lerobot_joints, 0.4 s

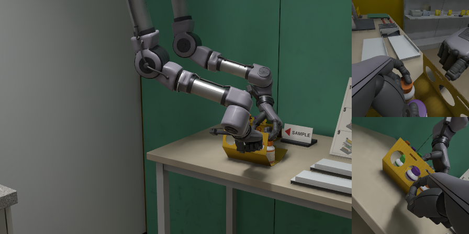R joints 5 -5 68 47 -70 -100, 381 -78 52, 8 20 -98, 10 97 20, 0, tips 33 78 94, 26 110 122, 5 40 64, -11 37 59, -27 36 54. L joints 5 -7 70 41 -63 -28, 400 57 81, -34 -50 -80, -89 44 10, 22, tips 16 -21 108, 23 -72 109, 5 -44 74, -11 -40 66, -27 -37 59. Torso joints 757. Base. Camera 717 -1825 676, -31 92 -26, 95 31 -2
{"right_j1.pos": 4.6, "right_j2.pos": -5.0, "right_j3.pos": 68.0, "right_j4.pos": 46.5, "right_j5.pos": -70.3, "right_j6.pos": -100.4, "right_grip.pos": 0, "right_thumb_x.pos": 32.7, "right_thumb_y.pos": 78.2, "right_thumb_z.pos": 94.3, "right_index_x.pos": 26.4, "right_index_y.pos": 109.6, "right_index_z.pos": 121.5, "right_middle_x.pos": 5.0, "right_middle_y.pos": 40.1, "right_middle_z.pos": 63.8, "right_ring_x.pos": -11.2, "right_ring_y.pos": 37.2, "right_ring_z.pos": 59.2, "right_little_x.pos": -26.8, "right_little_y.pos": 36.1, "right_little_z.pos": 54.2, "left_j1.pos": 4.7, "left_j2.pos": -6.5, "left_j3.pos": 70.4, "left_j4.pos": 40.5, "left_j5.pos": -62.8, "left_j6.pos": -27.8, "left_grip.pos": 23, "left_thumb_x.pos": 15.6, "left_thumb_y.pos": -20.9, "left_thumb_z.pos": 108.4, "left_index_x.pos": 23.2, "left_index_y.pos": -72.2, "left_index_z.pos": 109.1, "left_middle_x.pos": 5.0, "left_middle_y.pos": -43.8, "left_middle_z.pos": 74.0, "left_ring_x.pos": -11.3, "left_ring_y.pos": -40.3, "left_ring_z.pos": 65.7, "left_little_x.pos": -27.0, "left_little_y.pos": -37.5, "left_little_z.pos": 59.3, "t1.pos": 757.2, "forward.pos": 0.0, "left.pos": 0.0, "turn_left.pos": 0.0}

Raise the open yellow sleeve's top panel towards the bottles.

{"right_j1.pos": 5.0, "right_j2.pos": -5.3, "right_j3.pos": 68.8, "right_j4.pos": 47.1, "right_j5.pos": -72.1, "right_j6.pos": -100.9, "right_grip.pos": 0, "right_thumb_x.pos": 32.9, "right_thumb_y.pos": 78.3, "right_thumb_z.pos": 94.3, "right_index_x.pos": 26.5, "right_index_y.pos": 112.4, "right_index_z.pos": 120.7, "right_middle_x.pos": 5.0, "right_middle_y.pos": 40.1, "right_middle_z.pos": 63.7, "right_ring_x.pos": -11.0, "right_ring_y.pos": 37.4, "right_ring_z.pos": 59.4, "right_little_x.pos": -26.6, "right_little_y.pos": 36.2, "right_little_z.pos": 54.2, "left_j1.pos": 4.6, "left_j2.pos": -6.6, "left_j3.pos": 70.2, "left_j4.pos": 40.2, "left_j5.pos": -62.6, "left_j6.pos": -27.7, "left_grip.pos": 25, "left_thumb_x.pos": 15.6, "left_thumb_y.pos": -19.9, "left_thumb_z.pos": 108.4, "left_index_x.pos": 23.2, "left_index_y.pos": -75.2, "left_index_z.pos": 111.1, "left_middle_x.pos": 5.0, "left_middle_y.pos": -43.9, "left_middle_z.pos": 74.0, "left_ring_x.pos": -11.5, "left_ring_y.pos": -40.4, "left_ring_z.pos": 65.6, "left_little_x.pos": -27.3, "left_little_y.pos": -37.6, "left_little_z.pos": 58.9, "t1.pos": 757.0, "forward.pos": -0.2, "left.pos": -0.1, "turn_left.pos": 0.0}
